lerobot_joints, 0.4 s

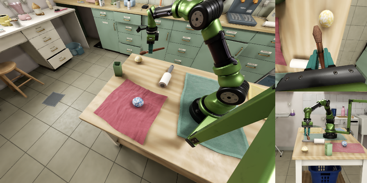R joints -9 42 -20 68 -15 88 102, 517 -32 143, -4 -4 -100, 67 -74 0, 21. Camera 39 455 539, 48 -37 -80, -61 -79 0
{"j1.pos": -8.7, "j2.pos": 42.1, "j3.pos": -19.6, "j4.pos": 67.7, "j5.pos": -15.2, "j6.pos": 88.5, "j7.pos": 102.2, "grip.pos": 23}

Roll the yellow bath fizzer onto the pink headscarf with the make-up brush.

{"j1.pos": -2.9, "j2.pos": 55.4, "j3.pos": -21.9, "j4.pos": 49.8, "j5.pos": -9.9, "j6.pos": 92.9, "j7.pos": 114.1, "grip.pos": 0}
